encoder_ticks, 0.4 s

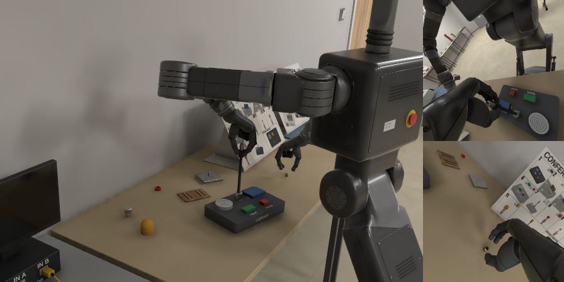R joints 69 55 -114 100 -154 26 -117, 437 -241 42, 0 0 -100, 90 43 0, 30, tips 15 25 124, 24 70 125, 6 69 125, -10 41 66, -21 39 59. L joints 91 40 -108 102 125 -62 -82, 351 103 214, 0 0 -100, 63 78 0, 10, tips 16 -34 124, 23 -58 125, 5 -58 125, -10 -43 56, -22 -42 51. Torso joints 372. Base. Camera -694 1148 799, 70 -62 -35, -65 -76 5
2838,2678,755,3186,290,2348,715,30,15,25,124,24,70,125,6,69,125,-10,41,66,-21,39,59,3081,2508,821,3208,3471,1338,1114,10,16,-34,124,23,-58,125,5,-58,125,-10,-43,56,-22,-42,51,372,0,0,2048

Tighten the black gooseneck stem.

2832,2677,758,3183,285,2346,718,30,15,25,124,24,70,125,6,69,125,-10,41,66,-22,39,59,3072,2326,831,3079,3439,1020,683,0,17,-59,113,21,-43,119,6,-45,118,-10,-43,56,-21,-41,51,375,0,0,2048
